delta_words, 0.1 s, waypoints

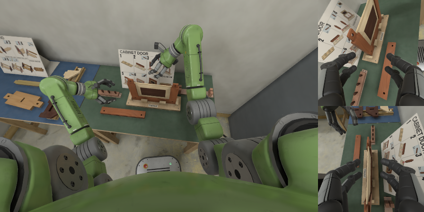R -28 496 488, -62 78 4, 10 3 99, 46, tips 18 -31 146, 18 31 146, -18 31 146, -18 -31 147. L -272 577 392, 59 72 37, 12 37 -92, 72, tips 19 44 146, 18 -44 146, -18 -44 147, -18 44 146. Base. Head -5 62. Camera 818, 0 88 47, 100 0 0

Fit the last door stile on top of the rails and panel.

R left 7 up 49 away 18 tipnear 1 ccw 1 tipleft 6 close 1t500500500i500500500m500500500r500501500 L left 24 down 63 near 8 tipaway 1 ccw 1 tipleft 14 open 1t500500500i500500500m500500500r500500500 B500500500 E504500
